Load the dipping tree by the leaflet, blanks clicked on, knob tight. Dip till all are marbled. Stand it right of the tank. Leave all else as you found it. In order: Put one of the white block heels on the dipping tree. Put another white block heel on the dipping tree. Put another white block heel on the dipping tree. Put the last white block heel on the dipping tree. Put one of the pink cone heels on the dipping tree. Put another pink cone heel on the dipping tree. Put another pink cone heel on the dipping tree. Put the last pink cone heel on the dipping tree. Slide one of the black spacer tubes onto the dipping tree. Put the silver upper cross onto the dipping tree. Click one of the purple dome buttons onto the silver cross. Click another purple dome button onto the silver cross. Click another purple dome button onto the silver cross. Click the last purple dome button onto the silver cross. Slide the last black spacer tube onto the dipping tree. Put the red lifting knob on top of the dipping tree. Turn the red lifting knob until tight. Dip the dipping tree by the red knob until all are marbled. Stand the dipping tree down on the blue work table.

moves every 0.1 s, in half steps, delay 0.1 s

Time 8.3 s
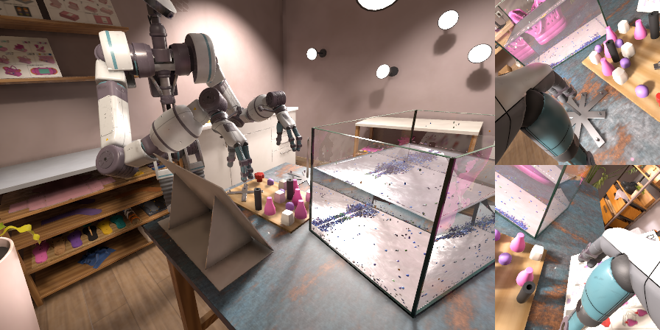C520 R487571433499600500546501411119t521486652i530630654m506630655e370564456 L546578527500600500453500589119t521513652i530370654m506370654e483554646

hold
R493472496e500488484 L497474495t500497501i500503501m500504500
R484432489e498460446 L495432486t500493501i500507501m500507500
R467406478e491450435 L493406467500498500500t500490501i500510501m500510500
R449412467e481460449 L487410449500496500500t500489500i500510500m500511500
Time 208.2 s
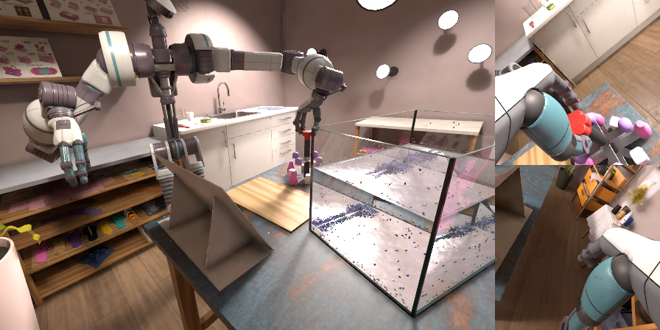C520 R368556412500600501546501411119t521486652i530630654m506630655e272551494 L569558510500600500556500417044t522474653i530410655m504409655e565478590

Lt499507500i500492499m501492500
Lt499507500i500490499m502490500
Li500494500m501495500
Lt500501500i500499500m501500500
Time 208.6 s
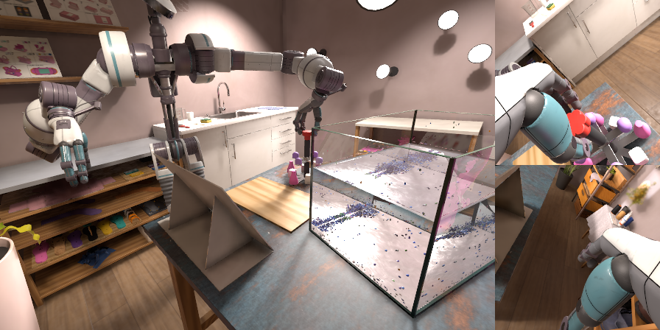C520 R368556412499600501546501411119t521486652i530630654m506630655e272551494 L569558510501600500556500417059t522481653i530401654m506401655e565478590

L499500502500472500500i500503500m500503500
L499500504500430500500
L501500504499400502500
L501500504498392501500
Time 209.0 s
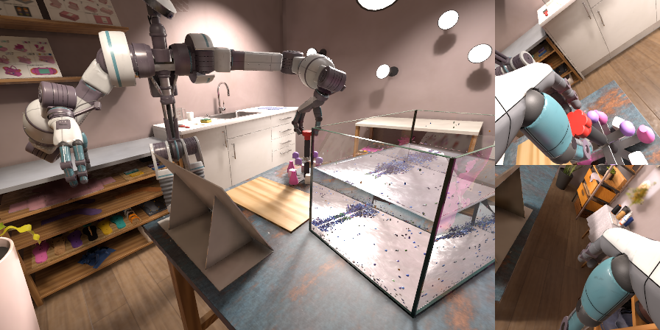C520 R368556412500600501546501411119t521486652i530630654m506630655e272551494 L569558511501600501580500440058t522481653i530403654m506403655e564477595

L499500504498390501500
L496498501498390501500
L496498501498390501500
L498498501498390501500
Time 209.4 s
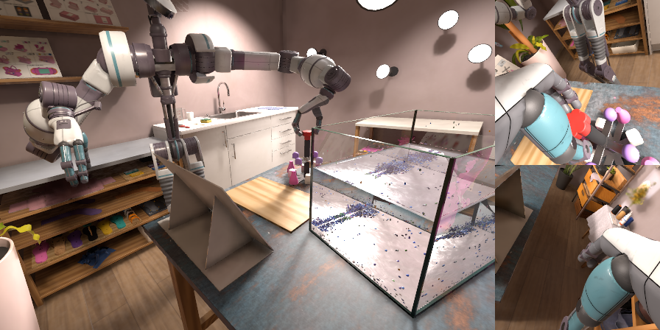C520 R368556412500600501546501411119t521486652i530630654m506630655e272551495 L568559511501600501599499515058t522481653i530403654m506403655e560473612

L498498501498390501500
L498498501498390501500
L498498499496400501500e458464584
L498498499496418499500
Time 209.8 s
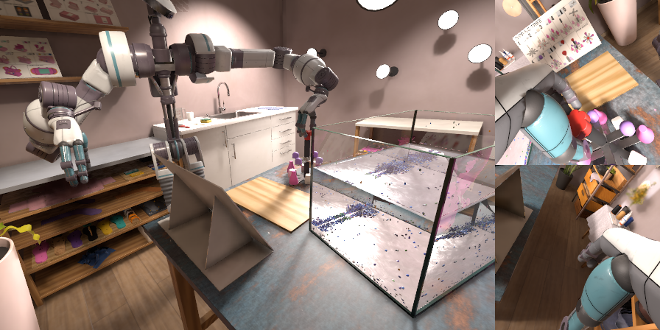C520 R368556412500600501546501411119t521486652i530630654m506630655e272551494 L568558511500600502559498581058t522481653i530403654m506403655e552465629

L498498499496430499500
L499496498496436499500
L499500498498442499500e481486530
L499500498498448499500
